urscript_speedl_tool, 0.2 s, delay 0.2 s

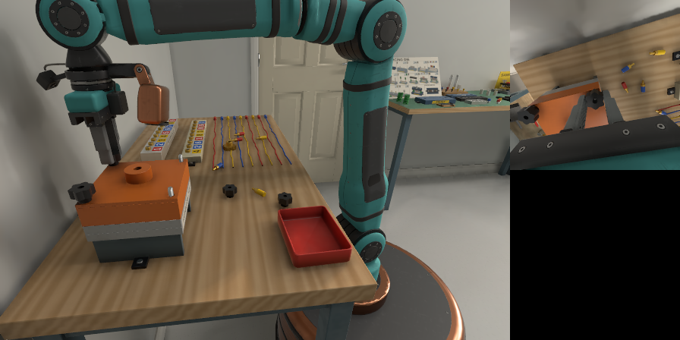R -275 205 481, 0 100 0, -8 0 100, 30. Camera 349, 0 45 89, 100 1 0

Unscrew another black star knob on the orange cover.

speedl(in_tool([0.000, 0.000, 0.000, -0.01, 0.00, 1.52]), a=5)
rq_move(152)
